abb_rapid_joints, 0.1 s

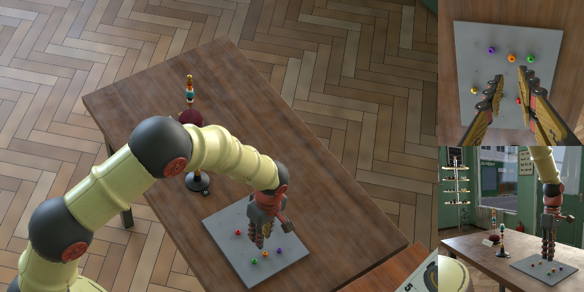R joints 22 24 31 90 1 35 -97, 562 -211 82, 0 1 -100, -96 27 0, 23. Torso joints 264. Camera -192 -575 1602, 49 33 -81, 58 -82 2
MoveAbsJ [22.0,23.6,31.1,90.1,1.1,35.3,-97.4], vmax, fine, tool0;
g_MoveTo 23.3;
Set_torso [264.0];

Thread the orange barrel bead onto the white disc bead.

MoveAbsJ [23.9,24.5,31.5,89.7,0.4,34.1,-98.6], vmax, fine, tool0;
